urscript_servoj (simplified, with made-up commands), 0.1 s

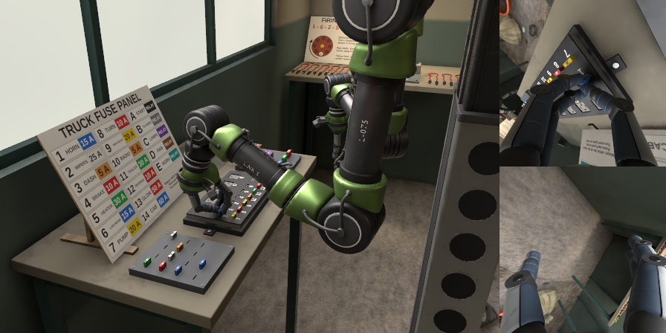R joints 57 -6 114 -6 -109 -9, 299 -581 2, 34 -52 -78, 55 -57 61, 126, tips 0 -75 146, 12 74 147, -12 74 147. L joints -10 -4 121 -5 -100 -124, 418 104 50, -18 -44 -88, 69 58 -43, 0, tips 0 5 144, 12 -7 146, -12 1 144. Torso joints 608. Base. Camera 12 938 572, 33 -85 -41, -93 -36 0
right: servoj([0.9994, -0.1039, 1.9831, -0.1061, -1.8983, -0.1558])
right: rq_move(0)
right: set_thumb([0.000, -0.075, 0.146])
right: set_index([0.012, 0.074, 0.147])
right: set_middle([-0.012, 0.074, 0.147])
left: servoj([-0.1762, -0.0708, 2.1188, -0.0882, -1.7435, -2.1723])
left: rq_move(255)
left: set_thumb([0.000, 0.005, 0.144])
left: set_index([0.012, -0.007, 0.146])
left: set_middle([-0.012, 0.001, 0.144])
set_torso([0.608])
set_base([0.000, 0.000, 0.0000])

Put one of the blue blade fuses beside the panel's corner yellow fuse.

right: servoj([0.9969, -0.1029, 1.9820, -0.1070, -1.8988, -0.1537])
left: servoj([-0.1944, -0.1511, 2.1682, -0.1191, -1.5892, -2.1522])
left: rq_move(254)
left: set_thumb([0.000, -0.013, 0.135])
left: set_index([0.012, 0.014, 0.134])
left: set_middle([-0.012, 0.013, 0.138])
